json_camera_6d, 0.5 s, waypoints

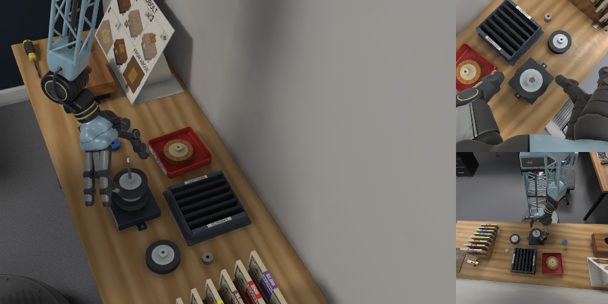R -256 46 1267, 42 75 51, -41 66 -63, 104, tips 0 -69 176, 30 124 157, 0 59 178, -30 125 157. Camera 1944, 9 -67 -74
{"arm": {"position": [-0.256, 0.046, 1.267], "rotation": [0.812, -0.056, -0.581, -0.409, 0.656, -0.634], "gripper": 0.104, "thumb": [0.000, -0.069, 0.176], "index": [0.030, 0.124, 0.157], "middle": [0.000, 0.059, 0.178], "ring": [-0.030, 0.125, 0.157]}}

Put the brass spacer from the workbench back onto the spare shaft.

{"arm": {"position": [-0.254, -0.039, 1.226], "rotation": [0.846, -0.106, -0.523, -0.322, 0.679, -0.660], "gripper": 0.068, "thumb": [0.000, -0.052, 0.176], "index": [0.030, 0.124, 0.157], "middle": [0.000, 0.037, 0.178], "ring": [-0.030, 0.125, 0.157]}}
